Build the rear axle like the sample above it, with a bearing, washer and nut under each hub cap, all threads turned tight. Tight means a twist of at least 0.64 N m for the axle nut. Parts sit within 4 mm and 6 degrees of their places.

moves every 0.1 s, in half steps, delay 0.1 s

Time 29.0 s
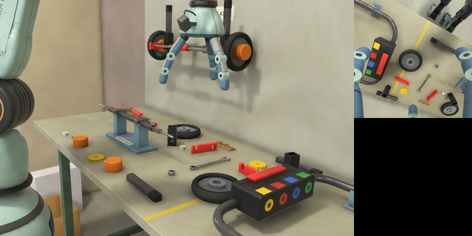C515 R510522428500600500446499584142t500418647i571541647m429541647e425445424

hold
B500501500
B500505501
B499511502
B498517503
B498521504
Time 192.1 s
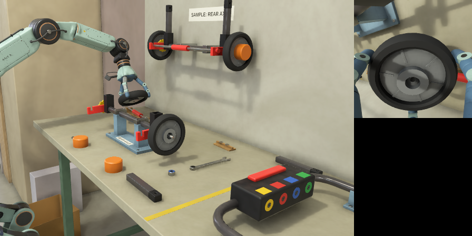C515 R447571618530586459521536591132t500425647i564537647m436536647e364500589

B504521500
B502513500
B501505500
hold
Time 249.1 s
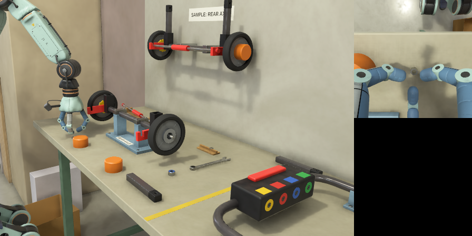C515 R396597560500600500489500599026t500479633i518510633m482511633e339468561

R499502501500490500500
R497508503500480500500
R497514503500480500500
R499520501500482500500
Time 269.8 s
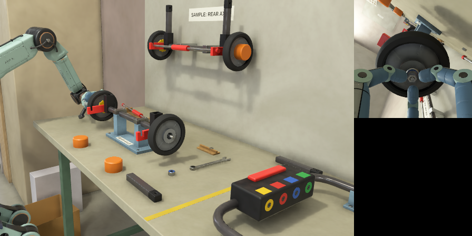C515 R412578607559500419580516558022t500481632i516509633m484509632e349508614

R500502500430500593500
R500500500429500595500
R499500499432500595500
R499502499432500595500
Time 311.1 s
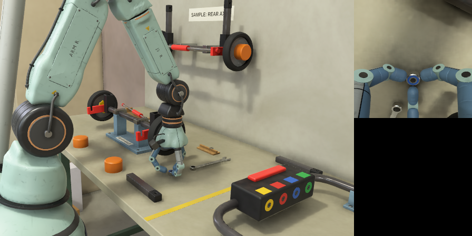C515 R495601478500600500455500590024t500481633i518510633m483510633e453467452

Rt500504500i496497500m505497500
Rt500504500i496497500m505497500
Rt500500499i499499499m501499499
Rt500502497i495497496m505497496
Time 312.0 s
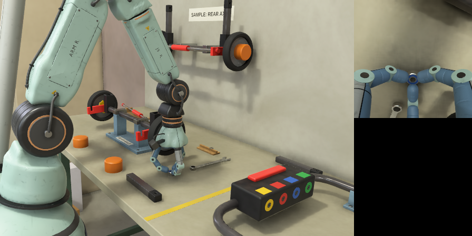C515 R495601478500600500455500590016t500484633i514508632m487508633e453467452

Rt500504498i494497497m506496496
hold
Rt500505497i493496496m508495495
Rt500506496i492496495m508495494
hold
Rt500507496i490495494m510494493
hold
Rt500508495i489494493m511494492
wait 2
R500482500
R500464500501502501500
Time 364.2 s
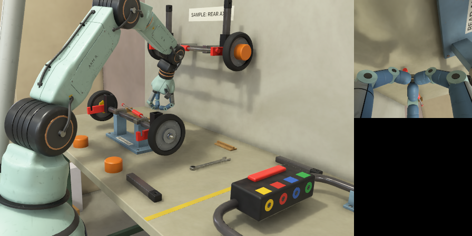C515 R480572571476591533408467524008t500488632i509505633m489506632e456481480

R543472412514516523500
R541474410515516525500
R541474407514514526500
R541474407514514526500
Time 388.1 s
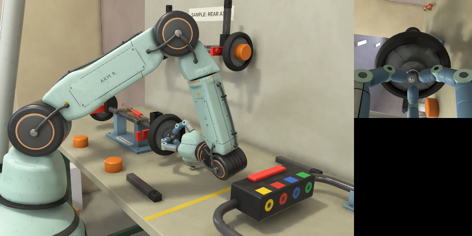C515 R495578495441500581476596483022t500482633i516509633m484510633e496499446

R501500501571500405500
R500500500571500405500
R500500500571500405500
R501498501569500406500
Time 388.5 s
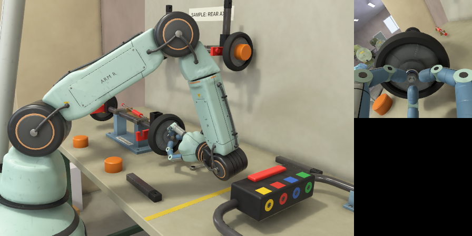C515 R495578495441499581545583534022t500482633i516509633m484510633e496500446

R501498501569500403500
R500498500568500405500
R500498500569500406500
R500498500569498406500
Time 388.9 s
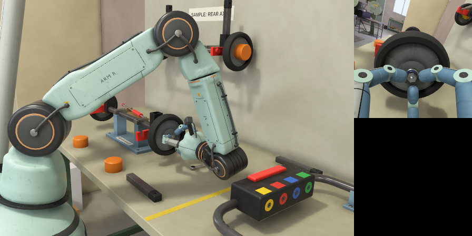C515 R496578495441500581581508559022t500482633i516509633m484510633e496499446

R500500500569498406500
R500500500567500409500t500505500i496498500m504497500
R500498500552500431500
R500498500531500458500t500505500i496497500m504497500
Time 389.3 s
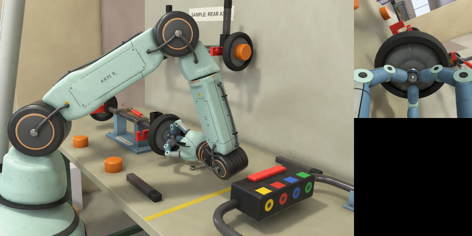C515 R496578495441500581556428541020t500482633i516509633m484509633e496499446

R500500500513500480500t500504500i496497500m505498500
R500500500505500494500t500499500i496497500m505498500
R500500500i495498500m505498500
R500500500495500506500i495498500m505497500
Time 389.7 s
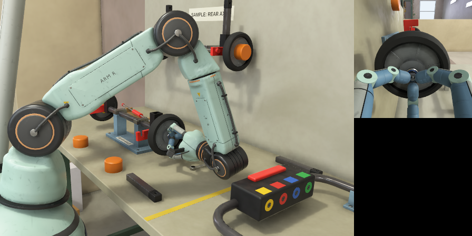C515 R496578495441499581540413529009t500487633i511506633m490506633e496499446

R500500500469500540500i499500500m504497500
R500502503444500576500t500502499i497499498m502498498
R499502504432500592500t500505498i494497495m506497495
R499502501429500595500t500507496i490495492m509495492
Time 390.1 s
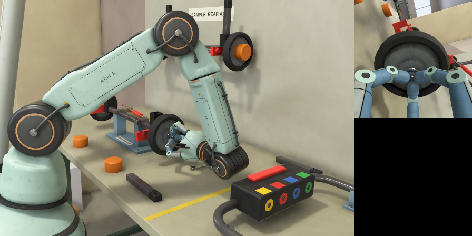C515 R496578495441499581568446549007t500486632i510505633m492505634e496499446

R497502500429500595500t500509495i488494491m511494491
R497502500429500595500i489494491
R497502500429500595500
R499500501431500594500
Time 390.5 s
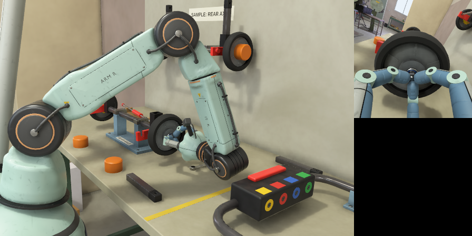C515 R496578495441500581579522558007t500486633i510505633m491505633e496499446

R499500501429502595500
R497500500431502594500
R499500501431500594500
R499500501431500594500
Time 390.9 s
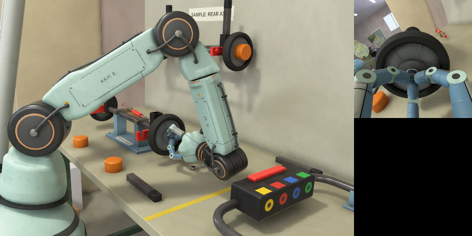C515 R495578495441500581535590526007t500486633i510506633m491505633e496499446

R499498501429502595500
R499498501429502595500
R499498501429500595500
R500498503429500595500
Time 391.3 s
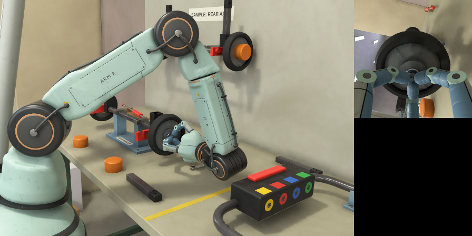C515 R495578495441500581465590475007t500487633i509506633m491505633e496499446

R500498503431500594500
R500500503435500589500
R500500503449500567500
R500500503467500543500t500506496i491495494m508495494
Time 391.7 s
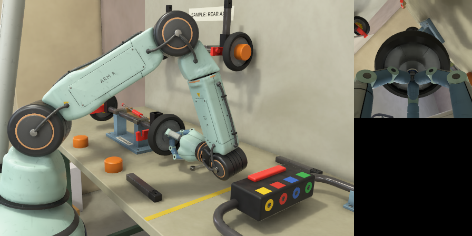C515 R495578495441499580422525443007t500487633i509506633m491505633e496499446

R500500503484500521500t500502499i497498498m503498498
Rt500499500i501501500m499501500
R500500503499500501500t500496500i503502500m497502500
Rt500494500i505503500m495503500
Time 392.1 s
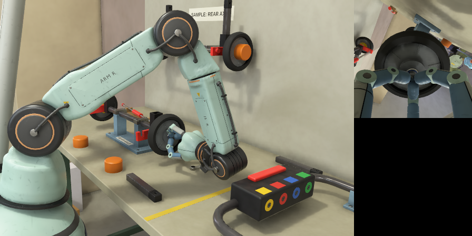C515 R495578495441500580420500441007t500487633i510506633m491506633e496499446

Ri507504500m492504500
Rt500498500i505502500m494503500
hold
Rm499500500
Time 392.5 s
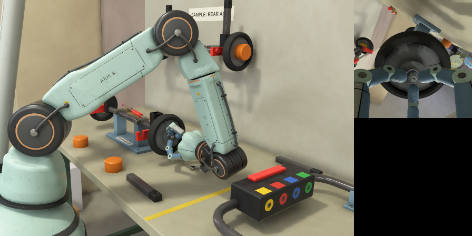C515 R495578495441500580420499441021t500481633i515509633m485509633e496499446

hold
Ri500500499
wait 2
R500502500531500460500
R500502500560500419500
R500502500568500408500
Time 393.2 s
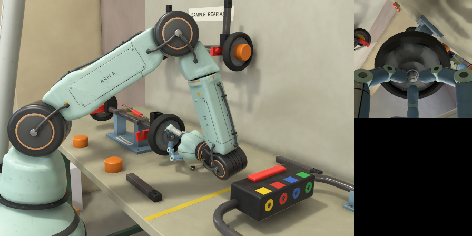C515 R495578495441499580422526443022t500481633i516509632m484509633e496499446

R500502500571500405500
R501502501569500406500
R501500501571500405500
R500500500572500403500
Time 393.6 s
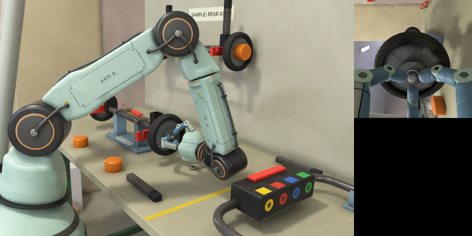C515 R495578495441500581467591476022t500481633i516509632m484509633e496499446

R500500500571500405500
R501500501568500408500
R501500501569500406500
R501500501569500406500
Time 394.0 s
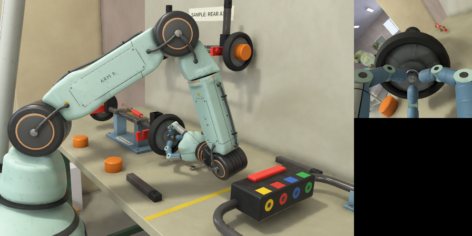C515 R495578496441500581537589527022t500481633i516509632m484509633e496499446

R503500500569500406500
R501498501569500406500
R500498500571500405500
R500498500572498403500
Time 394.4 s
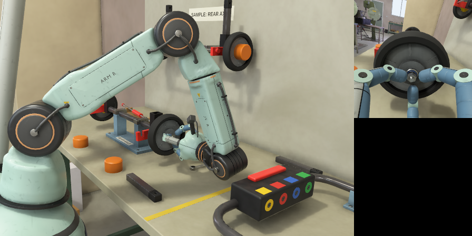C515 R496578496441500581579519558022t500481633i516509632m484509633e496499446

R500498500569498406500
R500498500569500406500
R500498500567500409500t500505500i496498500m505497499
R500500500549500431500
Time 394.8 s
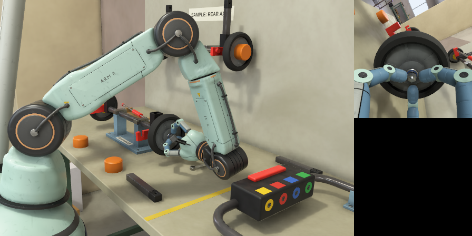C515 R496578496441499581562436545022t500481633i516509632m484509633e496499446

R500500500532500456500t500505500m505497500
R500500500516500479500t500504500i496498500m504498500
Rt500502500i496498500m504498500
Rt500499500m505497500
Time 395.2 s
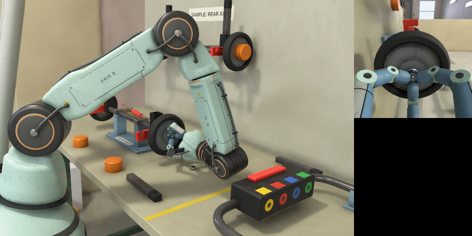C515 R496578496441499581540413529010t500487633i512507632m489506633e496499446

R499500501495500506500i496497500m505497500
R499500501469500540500i500499500m502499500
R499502501444500576500t500504498i496498497m504498497
R499502501431500594500t500507496i492496494m508496493
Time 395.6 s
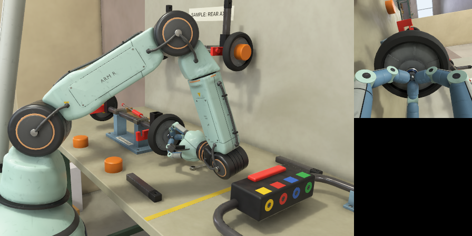C515 R496578496441500581557429541008t500486633i510505633m492505634e496499446

R499502501429500595500t500510494i489494491m511494490
R499500501429500595500
R499500501431500594500
R499500501431502594500
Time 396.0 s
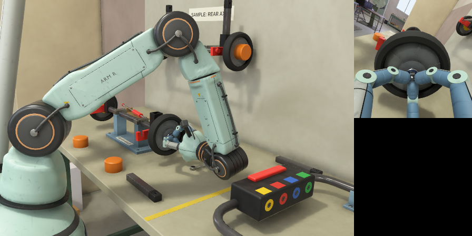C515 R496578496441500580580510559007t500487633i510506633m491505633e496499446

R499500501428502597500
R499500501431500597500
R499500501432500595500
R499500501431500594500
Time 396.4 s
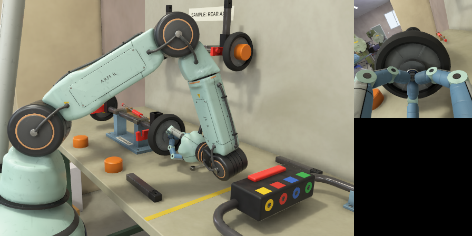C515 R495578495441499580543584533007t500487633i510506633m491505633e496500446

R499498501429500595500
R499498501429500595500
R500500503428500594500
R500500503428500594500
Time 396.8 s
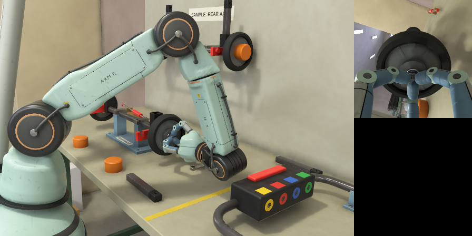C515 R495578495441499580473594481007t500487633i510506633m491505633e496500446

R501500501433500591500
R501500501444500576500
R500500503456500557500t500507495i491495493m509494493
R500500503475500531500t500502498i496499498m503496498
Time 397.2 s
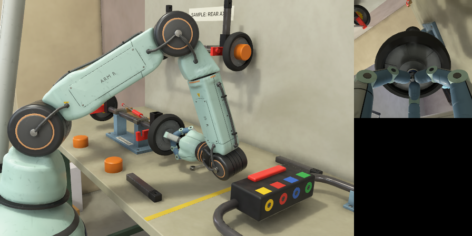C515 R495578495441500580426540446009t500487633i512505633m492508633e496499446

Rt500499500i499502500m499498500
Rt500497500i501503500m497499500
Rt500494500i504504500m495501499
Rt500495500i505504500m492503499
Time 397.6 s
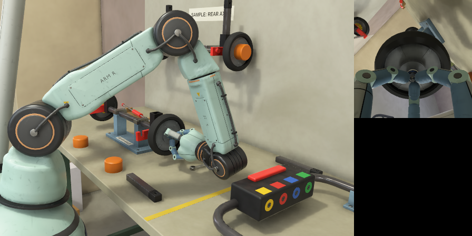C515 R495578495441500580424534444011t500485633i512506633m490508634e496499446

Rm493502499
Ri502501500m496501500
Rm499500500
Rt500501500
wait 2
R500502500531500460500
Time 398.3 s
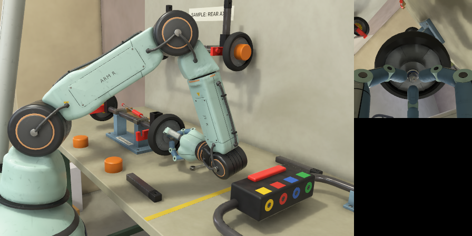C515 R495578495441500580425534444022t500481633i516509633m484509633e496499446

R500502500559500421500
R500502500569500406500
R500500500569500406500
R501500501569500406500
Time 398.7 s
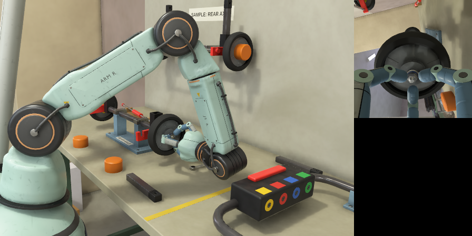C515 R495578495441500581453581465021t500482633i516509633m484509633e496499446

R501500501569500406500
R501502501569500406500
R501500501571500405500
R501500501571500405500
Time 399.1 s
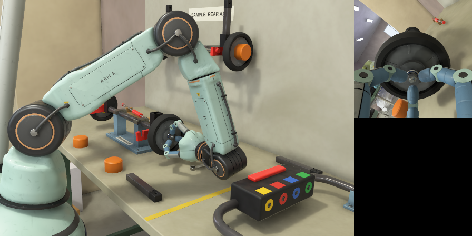C515 R495578496441500581521596515021t500482633i516509633m484509633e496499446

R501500501569498406500
R501498499569498406500
R500498500572500403500
R500498500572500403500
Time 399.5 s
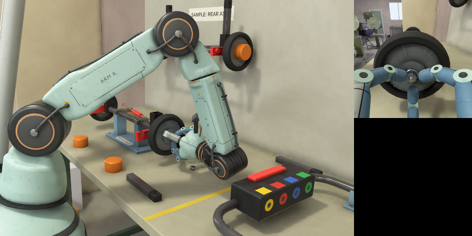C515 R495578496441500581574540554021t500482633i516509633m484509633e496499446

R500498500569500406500
R500498500569500406500
R500500500571500405500
R500500500571500405500
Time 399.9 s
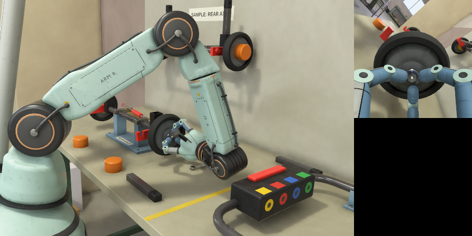C515 R495578496441499581572453552021t500482633i516509633m484509633e496499446

R500498500567500409500t500505500i495497500m504497500
R499498499549500431500
R499500499531500458500t500505500m504497500
R500500500515500478500i495497500m505498500
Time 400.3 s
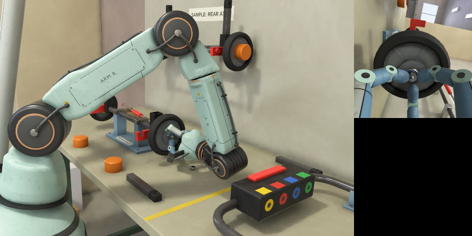C515 R495577496441499581523404516015t500485633i513507633m486508633e496499446

Rt500499499i495497499m505498500
Rt500499499i497499499m505498500
R500500503495500509500i499500499m505497500
R500502503471500541500t500503499i496498497m503498498
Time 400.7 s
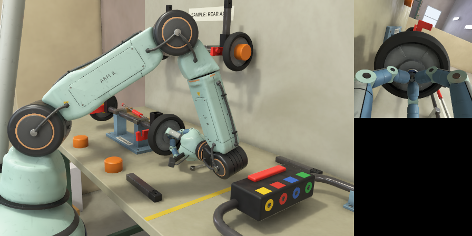C515 R495577495441500581513401510009t500485633i511506634m490506633e496499446

R500502503444500576500t500506497i491496494m506496494
R499502501432500592500t500509495i487493491m509493491
R500502500429500595500t500509494i487494490m509493491
R500502500429500595500i488495491
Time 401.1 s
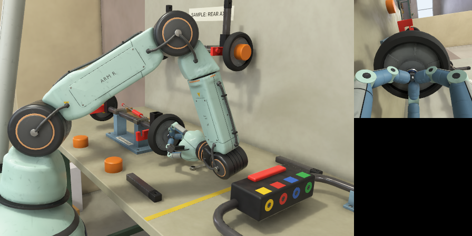C515 R495578496441500581556428541008t500486633i510505633m492506633e496499446

R499502501429500595500t500508495i488497492m507491493
R500502503431500594500t500509494i486498491m507489492
R499502501429500595500i486498491m506487492
R499502499429500595500
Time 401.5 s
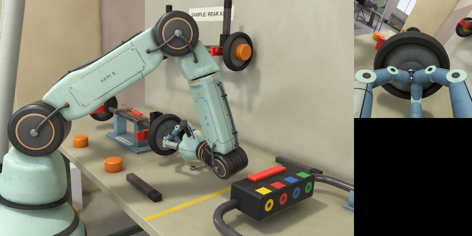C515 R496578496441500580580509559008t500486633i510504633m495510632e496499447

R499504499428502597500m503485493
R497504500429502595500
R496504499431500594500t500510493m499485494
R496502496431500594500t500511492i490496492m498485495
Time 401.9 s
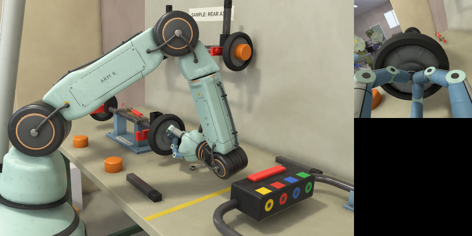C515 R496578496441500581544584532006t500486633i508503632m498510631e496499447

R496502496429500595500t500509494i490497493m503493495
R494500497431500597500
R493498496429500595500
R493498496429500595500m502494498
